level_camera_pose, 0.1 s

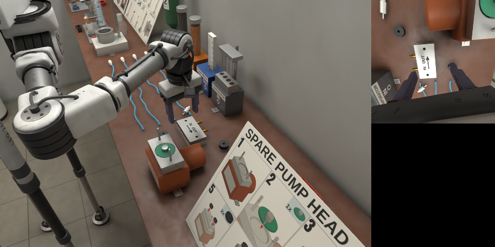R -36 560 687, 2 100 1, -85 2 -52, 72. Base. Camera 662, -4 66 75, 100 5 0
R491640422502600501415502448072 B500500500

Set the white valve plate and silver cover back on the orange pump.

R495648424500600501409500459072
